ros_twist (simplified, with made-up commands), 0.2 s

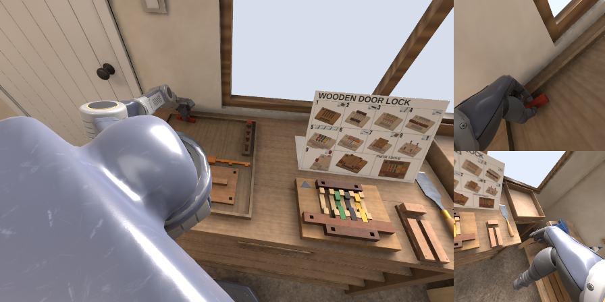R 530 -238 330, 0 0 -100, 100 0 0, 96, tips 15 -12 123, 21 106 124, 4 106 125, -13 107 122, -28 104 102. L 357 771 30, 4 3 -100, -79 -61 -5, 3, tips 15 -33 124, 16 -59 126, 6 -43 71, -10 -40 63, -21 -39 56. Base. Head 54 49. Camera 79 64 644, 38 52 -76, 81 -59 0

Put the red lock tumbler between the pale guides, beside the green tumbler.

right_twist: {linear: {x: 0.000, y: 0.000, z: 0.000}, angular: {x: 0.00, y: 0.00, z: 0.00}}
right_gripper: {position: 0.096}
right_thumb: {thumb_x: 0.000, thumb_y: 0.000, thumb_z: 0.000}
right_index: {index_x: 0.000, index_y: 0.000, index_z: 0.000}
right_middle: {middle_x: 0.000, middle_y: 0.000, middle_z: 0.000}
right_ring: {ring_x: 0.000, ring_y: 0.000, ring_z: 0.000}
right_little: {little_x: 0.000, little_y: 0.000, little_z: 0.000}
left_twist: {linear: {x: -0.001, y: -0.003, z: 0.073}, angular: {x: 0.00, y: 0.00, z: 0.00}}
left_gripper: {position: 0.000}
left_thumb: {thumb_x: 0.000, thumb_y: 0.000, thumb_z: 0.000}
left_index: {index_x: 0.000, index_y: 0.000, index_z: 0.000}
left_middle: {middle_x: 0.000, middle_y: 0.000, middle_z: -0.007}
left_ring: {ring_x: 0.000, ring_y: 0.000, ring_z: -0.007}
left_little: {little_x: 0.000, little_y: -0.006, little_z: -0.011}
cmd_vel: {linear: {x: 0.000, y: 0.000}, angular: {z: 0.00}}
head: {pan: 0.00, tilt: 0.00}
